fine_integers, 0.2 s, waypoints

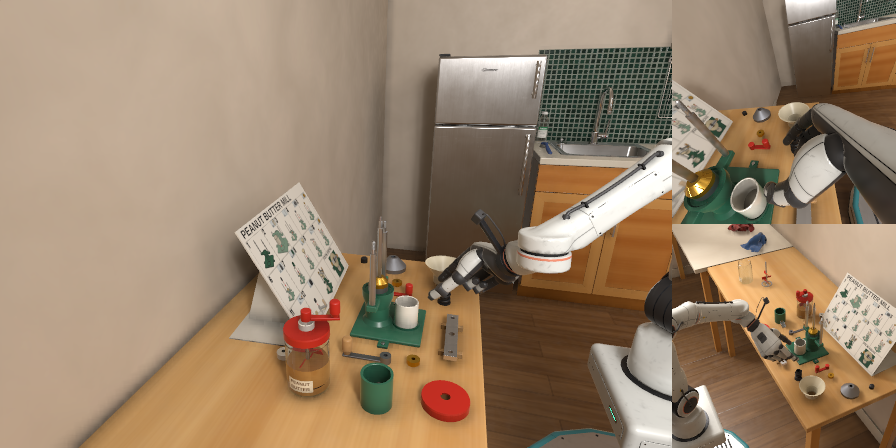R 567 37 96, 70 -6 -71, -14 -99 -5, 52, tips 22 16 176, 21 116 178, 9 62 105, -14 57 94, -30 56 85. Base. Camera 545 945 568, 28 -90 -34, -96 -29 -1
56673,3685,9565,28900,-2319,11917,5189,2168,1562,17641,2125,11597,17777,923,6164,10519,-1387,5732,9357,-3007,5572,8476,0,0,0

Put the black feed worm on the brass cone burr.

54426,463,9264,27934,-4063,11554,3645,2167,2423,17638,2125,10397,17777,925,6171,10470,-1394,5730,9370,-3027,5578,8334,34,-7,-2
